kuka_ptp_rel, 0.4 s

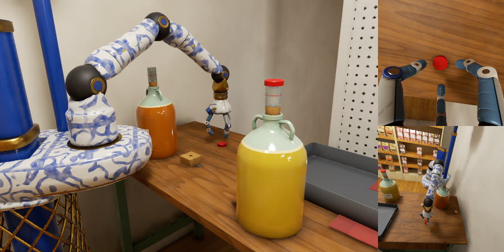R joints -43 56 -21 80 24 48 -88, 541 275 813, 0 0 -100, -20 98 0, 65, tips 0 -41 146, 35 20 146, -35 20 146. Torso joints 536. Base. Camera 205 -844 1208, 16 94 -30, 98 -19 -5

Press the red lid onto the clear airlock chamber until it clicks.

PTP_REL {A1 0.55, A2 1.81, A3 0.63, A4 -0.87, A5 0.20, A6 -1.04, A7 -0.09}
GRIP(56.5)
SET_thumb({thumb_x 0.0, thumb_y 5.1, thumb_z 0.0})
SET_index({index_x -4.1, index_y -2.0, index_z 0.1})
SET_middle({middle_x 4.1, middle_y -2.0, middle_z 0.1})
